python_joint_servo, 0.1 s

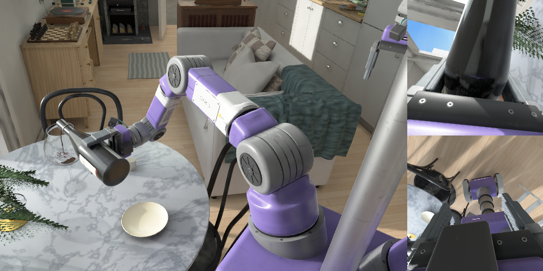R joints -45 33 -12 74 -10 85 36, 427 46 526, 0 0 -100, 0 -100 0, 94. L joints 62 56 -17 77 -76 90 -116, -27 677 268, -99 17 0, 1 6 -100, 88. Torso joints 341. Camera -471 19 835, 71 45 -55, 56 -83 4
right.servo_j([-0.788, 0.584, -0.215, 1.294, -0.171, 1.475, 0.630])
right.gripper.move(0.094)
left.servo_j([1.081, 0.984, -0.295, 1.348, -1.321, 1.570, -2.022])
left.gripper.move(0.088)
torso.move(0.341)

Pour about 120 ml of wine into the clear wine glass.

right.servo_j([-0.787, 0.581, -0.215, 1.298, -0.171, 1.473, 0.628])
left.servo_j([1.077, 0.972, -0.296, 1.365, -1.326, 1.569, -2.028])
left.gripper.move(0.078)
